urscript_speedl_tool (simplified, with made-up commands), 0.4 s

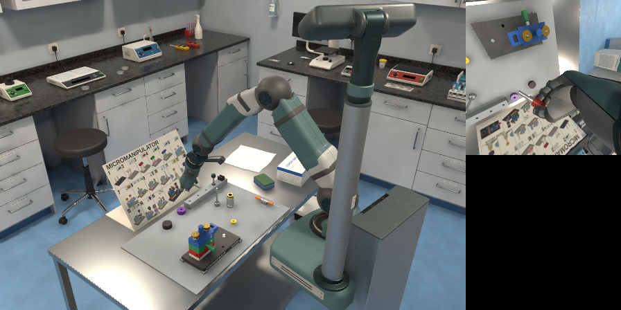R -170 870 1353, -15 60 79, -45 67 -59, 13, tips 15 33 124, 24 61 125, 6 61 125. Base. Camera 1125, 0 49 87, 100 0 0

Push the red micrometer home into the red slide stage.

speedl(in_tool([0.044, 0.181, -0.149, -0.52, 0.07, -1.16]), a=5)
rq_move(255)
set_thumb([0.000, 0.000, 0.000])
set_index([0.000, 0.000, 0.000])
set_middle([0.000, 0.000, 0.000])
set_base([0.000, 0.000, 0.000])
